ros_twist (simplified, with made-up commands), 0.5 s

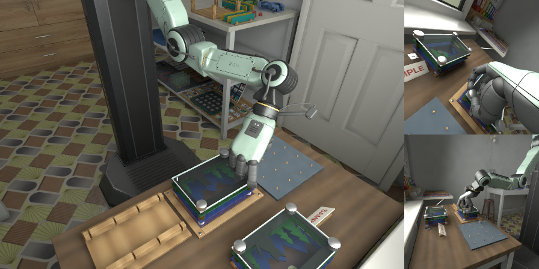R 731 -8 789, 0 0 -100, 31 -95 0, 1, tips 10 41 129, 35 70 131, 8 53 84, -13 50 75. Base. Camera 1057 -388 1304, -65 45 -61, 57 82 1

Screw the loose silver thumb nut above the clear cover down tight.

twist: {linear: {x: 0.000, y: 0.000, z: 0.000}, angular: {x: 0.00, y: 0.00, z: 0.00}}
gripper: {position: 0.000}
thumb: {thumb_x: 0.011, thumb_y: -0.003, thumb_z: -0.003}
index: {index_x: -0.010, index_y: 0.006, index_z: -0.001}
middle: {middle_x: 0.000, middle_y: 0.000, middle_z: 0.000}
ring: {ring_x: 0.000, ring_y: 0.000, ring_z: 0.000}
cmd_vel: {linear: {x: 0.000, y: 0.000}, angular: {z: 0.000}}
